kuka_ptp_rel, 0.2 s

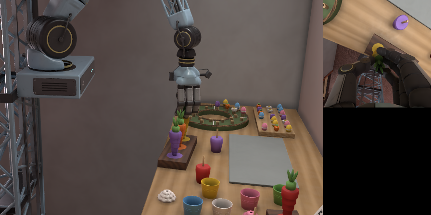R joints -37 33 -30 131 39 25 51, 534 91 144, 1 0 -100, 25 -97 0, 19, tips 0 -17 174, 30 7 174, 0 26 179, -30 6 174. Torso joints 582. Base. Camera 416 -1494 636, 2 96 -29, 100 -1 3

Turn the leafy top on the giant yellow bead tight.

PTP_REL {A1 -2.68, A2 1.11, A3 -3.24, A4 -0.22, A5 3.49, A6 1.39, A7 6.96}
GRIP(4.1)
SET_index({index_x 0.0, index_y -1.1, index_z 0.4})
SET_middle({middle_x 0.0, middle_y -1.6, middle_z -0.7})
